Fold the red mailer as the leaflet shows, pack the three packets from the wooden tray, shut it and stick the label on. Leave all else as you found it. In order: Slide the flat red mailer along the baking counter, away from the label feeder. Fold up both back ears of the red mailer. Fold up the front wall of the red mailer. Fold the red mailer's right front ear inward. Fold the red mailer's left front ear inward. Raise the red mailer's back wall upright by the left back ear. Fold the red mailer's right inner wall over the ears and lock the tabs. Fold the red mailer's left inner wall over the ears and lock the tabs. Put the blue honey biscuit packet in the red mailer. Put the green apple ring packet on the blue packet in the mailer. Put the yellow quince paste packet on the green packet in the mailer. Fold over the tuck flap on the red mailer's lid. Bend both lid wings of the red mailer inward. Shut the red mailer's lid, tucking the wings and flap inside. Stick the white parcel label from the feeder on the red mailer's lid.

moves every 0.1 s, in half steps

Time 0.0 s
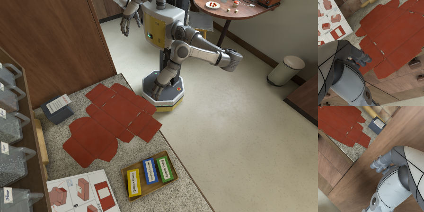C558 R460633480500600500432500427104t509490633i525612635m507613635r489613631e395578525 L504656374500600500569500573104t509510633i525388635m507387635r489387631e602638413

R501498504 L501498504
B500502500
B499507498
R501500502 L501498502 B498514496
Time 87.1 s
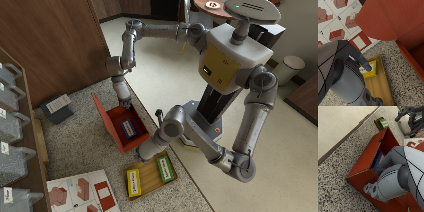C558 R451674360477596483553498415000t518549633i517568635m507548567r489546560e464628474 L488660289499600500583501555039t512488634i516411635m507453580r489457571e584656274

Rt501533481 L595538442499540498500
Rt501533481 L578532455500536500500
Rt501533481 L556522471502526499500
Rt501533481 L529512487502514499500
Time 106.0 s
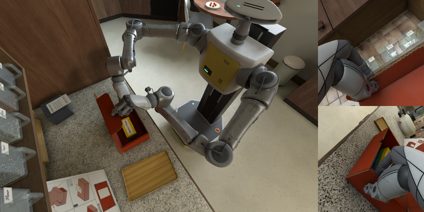C558 R451674360477596483553498415000t518549633i517568635m507548567r489546560e464628474 L456629321419536453531593518000t517458633i518444635m507453573r489456564e563654287

Rt499533482 L502522501494500508500t502478490m500500497r500499497
Rt499533482 Lt502476489i505525487m500500497
Rt499533481 Lt503476489m500500497r500499498
Rt499533481 Lt503476489m500499497
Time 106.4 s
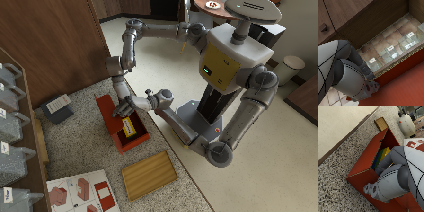C558 R451674360477596483553498415000t518549633i517567635m507548567r489546560e464628474 L456629321418533453529594517000t517458633i518445635m507453570r489455562e564657287

Rt499533481 L502506499t501484494i503516493m500499499
R502498499t499533482 L504512501t500496499i500504499m500500501r500501501
Rt499533482 L509518503t500501500i500499500
Rt499533482 L511520503
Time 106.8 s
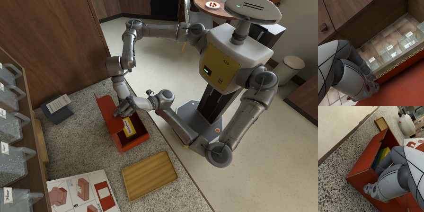C558 R451674360477596483553498415000t518549633i517568635m507548567r489546560e464628474 L456631322418534453529594517000t517459634i518442636m507452569r489456562e564658287

Rt499533481 L512520505501500498500t500501500i500501499
Rt499533481 L514520504506500492500i501502499
Rt499533481 L514522506508500485500t499504500i500500499
Rt499533482 L512524505509500483500t499508500i500494498m500502503r500500504e500500500
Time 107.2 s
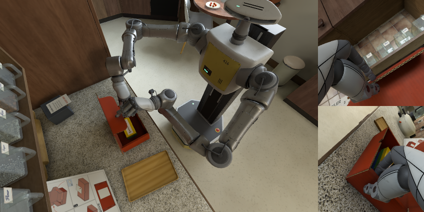C558 R451674360477596483553498415000t518549633i517568635m507548567r489546560e464628474 L459636323421541455535591520002t516463634i517436636m507452570r489456562e566660288

Rt499533482 L509524502511498482500t498513500i499490498m500501506r500501506
Rt499533481 L504524499513498479500t498512500i499488497m500500504r500501506
Rt499533481 L496526495512500478500t498511501i499488498m500500502r500500505
Rt499533482 L491524490512500478500t499505500i500493498m500500505
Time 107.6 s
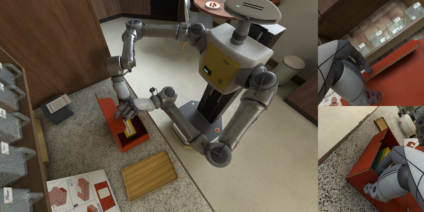C558 R451674360477596483553498415000t518549633i517568635m507548567r489546560e464628474 L459641323427554458547584527027t514477634i516414634m507453575r489457570e565660288

Rt499533482 L485522486512500478500i500499499r500500502
Rt499533482 L478520484513498479500t500499500i500505500
Rt499533481 L476518482509498483500i500509501e489486503
Rt499533481 Li501511501m500500501
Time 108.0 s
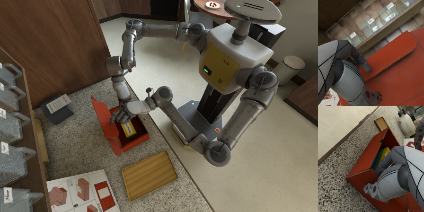C558 R451673360477596483553498415000t518549633i517568635m507548567r489546560e464628474 L455645321435566462557575533027t514477634i515414634m507453580r490457571e563658289

Rt499533481 L496504495503500495500i501511501
Rt499533482 Li501509501
Rt499533482 L501500498502500499500i501508501
Rt499533482
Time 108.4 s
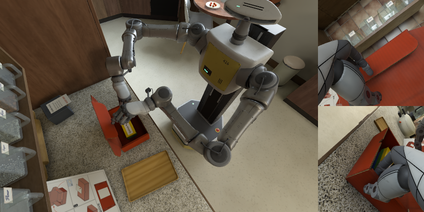C558 R451673360477596483553498415000t518549633i517568635m507548567r489546560e464628474 L455645321435566463558575533022t514477634i516423636m507453580r490457571e563658289

Rt499533481
Rt499533481
Rt498519491i503479492 L510500505t501498500i500505500
Rt500502500i500498500 L531498518498500501500t501496500i500504500
R502496499t500499500i501500500 L556494519504502501500t501496500i500502500
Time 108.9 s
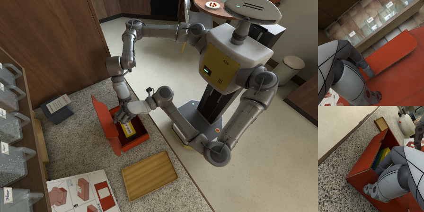C558 R451674360477596483553498415000t518547634i516568635m507548567r489546560e464628474 L457645322435566463557575533018t514475634i517427636m507453580r490457571e563659289

R502494501i501501500 L578486503516506497500i500504499e541510471
R504492499t500500499 L584478473531510491500t501492498i501509497m500500498r500500498e561500454
Rt500500499i500500499 L571472437543512485500t500499500i499499500m500499500r500500501e580488440
R504494499t500496500i500503500 L557472412551516481500i499496501r500500501
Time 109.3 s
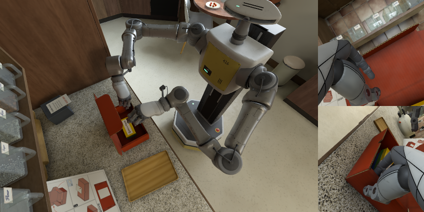C558 R451673360477596483553498415000t518546633i517570635m507548567r489546560e464628474 L471643321436573477562567540010t515469633i517433634m507453579r490457570e575659280

Rt498487500i499509500m500499506r500498505 L546472404554518477500m500500501
R502496499t497483500 L531472403554516477500
R502496501t498488500i499504500m499500507r500499507 L502472403551512476500
R502484501t499494501i500500501m499500506r500499506 L472472406548510473500
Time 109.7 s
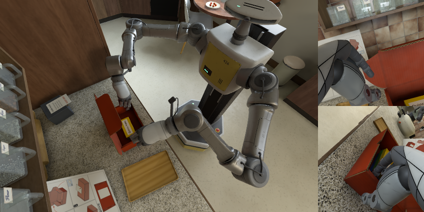C558 R451672360477596483553498415017t515530633i516579635m507547574r489544566e464628474 L478638299450585518577534554015t515472634i516428635m507453580r490457571e591652270

R501460502i500498501m500500506r500499505 L442474413544506472500
R499434502499508496500i500497500m500500502 L431478425536504474500
R496414507499524490500i500497500m500500502 L441484443527502479500
R491418511497542482500i500497500r500500501 L464488465517500487500
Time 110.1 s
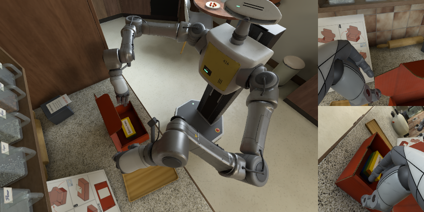C558 R451663360478596484549497413018t515528634i516577636m507547579r489543570e464622474 L468634285466584542583506555015t515472634i516428635m507453580r490457571e582640272

R488436514495558476500i500497500 L485494486
R486458517494568473500i500497500
R484468517493572471500e509482529
R484470517493572471500e508480520
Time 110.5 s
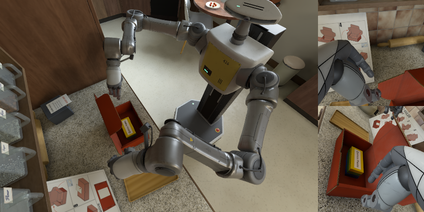C558 R448650363491599488500488401016t515528634i517574636m507547580r489543571e466617480 L465633282469583546583500556015t515472634i516428635m507453580r490457571e579638273

R484470517493572471500 Le496498501
R485468519493572471500
R485468519493570471500
R475468514491568469500
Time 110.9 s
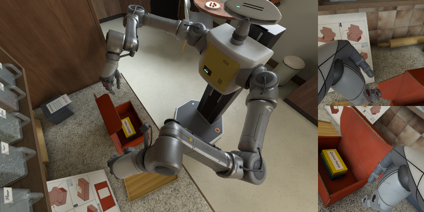C558 R445644367506599484449489414016t515528634i517573636m507547580r489543571e467613484 L465633282469583546583500556015t515472634i516428635m507453580r490457571e579637272

R454464501484566467500
R431464487477558465500
R411464475471548465500
R410466471470536469500
